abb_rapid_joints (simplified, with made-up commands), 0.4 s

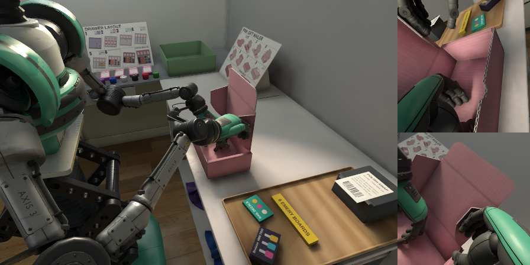R joints 29 51 -42 121 23 -41 35, 511 -100 913, 38 21 -90, 80 41 43, 34, tips 15 22 124, 22 71 125, 4 71 126, -13 71 121, -27 74 109. L joints 23 12 -29 97 32 -72 -19, 485 22 797, 0 0 -100, -64 77 0, 32, tips 15 -21 124, 21 -67 125, 4 -69 125, -12 -72 122, -28 -74 110. Torso joints 271. Base. Camera 274 -613 1346, 20 78 -59, 96 -27 -3
T_ROB_R: MoveAbsJ [28.6,50.8,-42.3,120.9,22.5,-41.2,35.5], v10, fine, tool0;
T_ROB_R: g_MoveTo 33.9;
T_ROB_R: Set_thumb [15.2,22.2,124.1];
T_ROB_R: Set_index [21.5,71.2,125.3];
T_ROB_R: Set_middle [4.5,71.0,125.8];
T_ROB_R: Set_ring [-12.6,71.4,121.3];
T_ROB_R: Set_little [-27.0,73.6,109.0];
T_ROB_L: MoveAbsJ [23.5,12.3,-29.0,97.0,31.8,-71.5,-19.2], v10, fine, tool0;
T_ROB_L: g_MoveTo 32.4;
T_ROB_L: Set_thumb [15.2,-20.9,123.9];
T_ROB_L: Set_index [21.1,-67.2,124.7];
T_ROB_L: Set_middle [4.1,-69.5,124.9];
T_ROB_L: Set_ring [-12.3,-71.9,121.6];
T_ROB_L: Set_little [-27.6,-74.0,109.5];
Set_torso [270.5];
Set_base [0.0,0.0,0.0];

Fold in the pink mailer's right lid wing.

T_ROB_R: MoveAbsJ [28.7,47.6,-42.1,120.4,18.4,-45.0,37.2], v40, fine, tool0;
T_ROB_R: g_MoveTo 34.5;
T_ROB_R: Set_thumb [15.1,22.2,124.0];
T_ROB_R: Set_index [22.1,72.9,125.5];
T_ROB_R: Set_ring [-12.6,71.3,121.3];
T_ROB_R: Set_little [-27.1,73.7,109.0];
T_ROB_L: MoveAbsJ [22.4,12.4,-29.1,95.4,31.9,-69.2,-20.3], v30, fine, tool0;
T_ROB_L: g_MoveTo 30.7;
T_ROB_L: Set_thumb [15.2,-25.0,123.8];
T_ROB_L: Set_index [21.1,-69.7,125.1];
T_ROB_L: Set_middle [4.2,-70.2,125.3];
T_ROB_L: Set_ring [-12.7,-72.7,121.6];
T_ROB_L: Set_little [-27.6,-74.6,109.5];
Set_torso [269.7];
Set_base [0.1,0.0,0.0];
